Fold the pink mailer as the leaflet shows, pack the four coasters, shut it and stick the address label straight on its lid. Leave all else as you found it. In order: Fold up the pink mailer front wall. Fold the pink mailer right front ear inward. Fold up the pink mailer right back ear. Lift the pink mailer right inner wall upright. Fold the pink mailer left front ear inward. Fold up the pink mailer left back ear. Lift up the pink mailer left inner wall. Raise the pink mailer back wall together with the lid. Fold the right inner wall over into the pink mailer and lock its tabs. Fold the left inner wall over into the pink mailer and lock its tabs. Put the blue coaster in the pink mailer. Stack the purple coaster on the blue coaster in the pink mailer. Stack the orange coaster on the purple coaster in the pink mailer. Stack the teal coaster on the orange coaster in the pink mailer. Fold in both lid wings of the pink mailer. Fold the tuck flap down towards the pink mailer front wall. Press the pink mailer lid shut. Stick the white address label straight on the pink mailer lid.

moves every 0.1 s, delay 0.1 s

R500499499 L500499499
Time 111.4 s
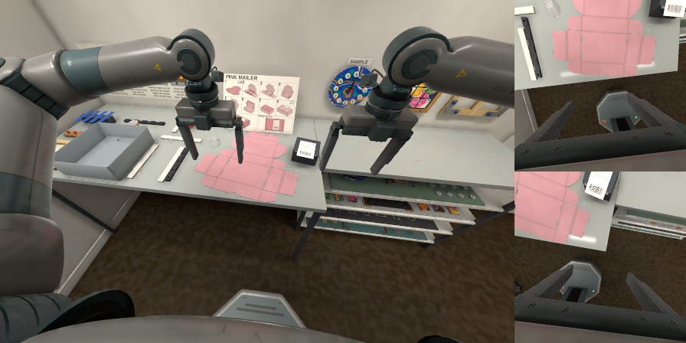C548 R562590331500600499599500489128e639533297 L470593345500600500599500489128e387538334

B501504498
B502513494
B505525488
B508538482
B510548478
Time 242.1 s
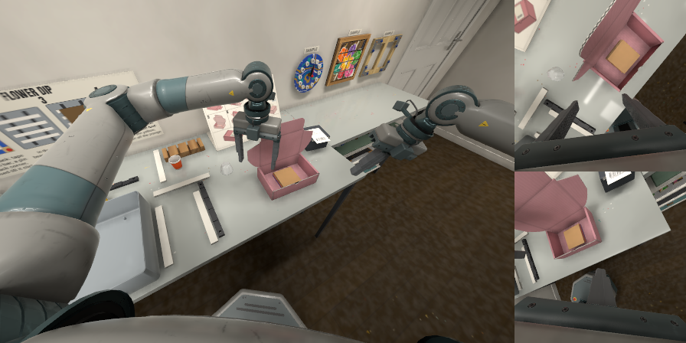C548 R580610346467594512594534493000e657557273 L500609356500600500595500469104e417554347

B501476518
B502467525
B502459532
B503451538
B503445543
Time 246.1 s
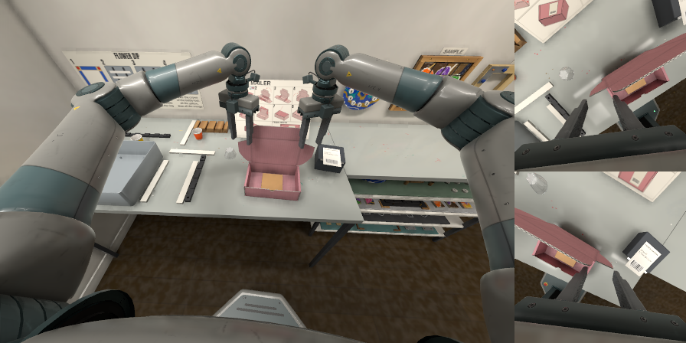C548 R549606377500600496596501528060e612548321 L485606384500600496586498449060e413552345

R500499499
hold
hold
R500499500
L501499499
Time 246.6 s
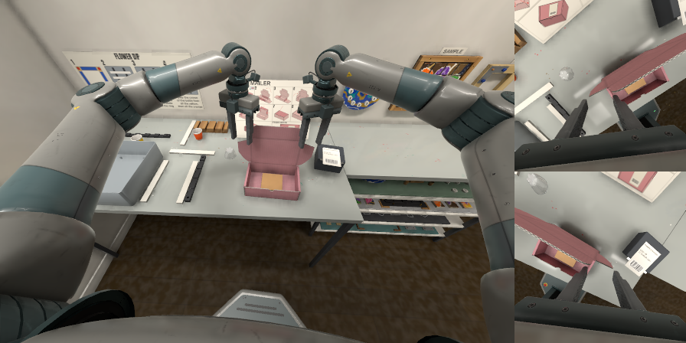C548 R549606377500600497596501528060e612548321 L485606385500600496586498449060e412552345

hold
L500500499
hold
hold
hold
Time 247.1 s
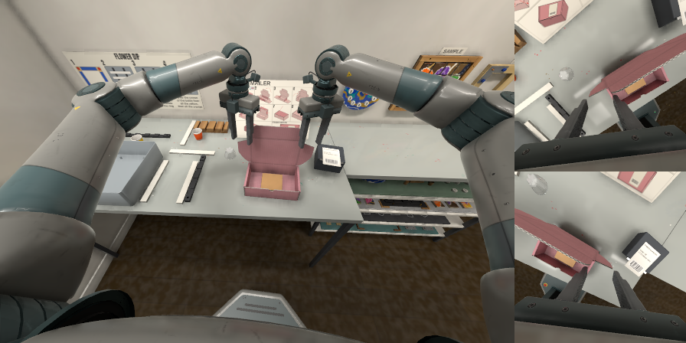C548 R549606377500600497596501528060e611548322 L485606385500600496586498449060e412552345

R500500499 L500500500
R501506504499499500500 L501505504
R501513509 L501512509501499500500
R501522508 L501521508
R500526504 L501526505500498500500
R497520502500506500500 L504520502500494500500
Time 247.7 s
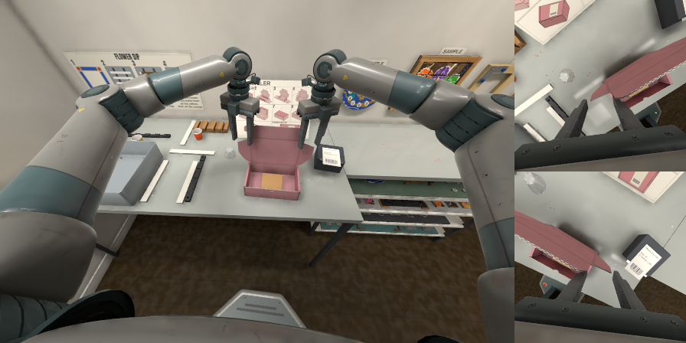C548 R549610380500600496596501529060e610550323 L485610387500600497586499449060e413554346

R494509502501512500500 L507510500500488501500
R492502500501520500500 L508502497501481501500
R493500496500524499500 L506500494500476501500
R492499491497524499500 L505499490498475501500
R491499488493521500500 L505499486494478501500
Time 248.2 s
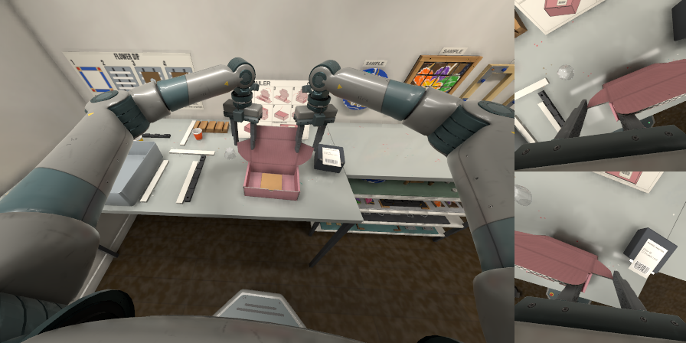C548 R548615380500600496600500509061e609553323 L487616388499600497595500468061e415557346

R489499485489514501500 L507499483490485501500
R487499484487507502500 L509499481487493501500e518499504
R485499485487502502500 L512499482487498501500e520494504
R485499487489500502500 L512499484488500501500e521492504
R489499491 L509499490
